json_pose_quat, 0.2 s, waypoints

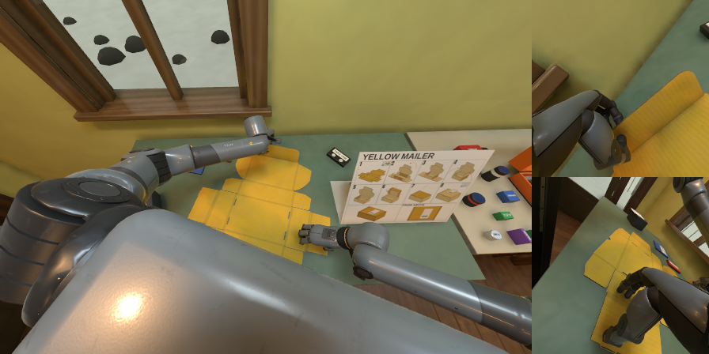R 277 -101 19, 0 0 -100, -2 100 0, 67, tips 17 4 124, 27 88 125, 6 88 124, -16 90 121. L 620 213 41, -8 0 -100, -100 -5 8, 4, tips 17 -27 108, 24 -51 109, 6 -44 75, -13 -40 67. Base. Head 21 60. Camera 111 23 698, 47 18 -87, 36 -93 0
{"right": {"position": [0.277, -0.101, 0.019], "rotation": [0.001, -0.009, 1.000, -0.001], "gripper": 0.067, "thumb": [0.017, 0.004, 0.124], "index": [0.027, 0.088, 0.125], "middle": [0.006, 0.088, 0.124], "ring": [-0.016, 0.090, 0.121]}, "left": {"position": [0.620, 0.213, 0.041], "rotation": [0.028, 0.724, -0.689, -0.026], "gripper": 0.004, "thumb": [0.017, -0.027, 0.108], "index": [0.024, -0.051, 0.109], "middle": [0.006, -0.044, 0.075], "ring": [-0.013, -0.040, 0.067]}, "base": [0.000, 0.000, 0.000], "head": [0.368, 1.050]}

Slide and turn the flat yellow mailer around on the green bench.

{"right": {"position": [0.276, -0.103, 0.011], "rotation": [-0.001, -0.008, 1.000, -0.015], "gripper": 0.073, "thumb": [0.016, 0.003, 0.123], "index": [0.027, 0.093, 0.125], "middle": [0.006, 0.093, 0.125]}, "left": {"position": [0.617, 0.214, 0.058], "rotation": [0.008, 0.724, -0.689, -0.007], "gripper": 0.000, "thumb": [0.019, -0.044, 0.101], "index": [0.023, -0.040, 0.100], "middle": [0.006, -0.043, 0.073], "ring": [-0.013, -0.040, 0.064]}, "base": [0.000, 0.000, 0.001]}
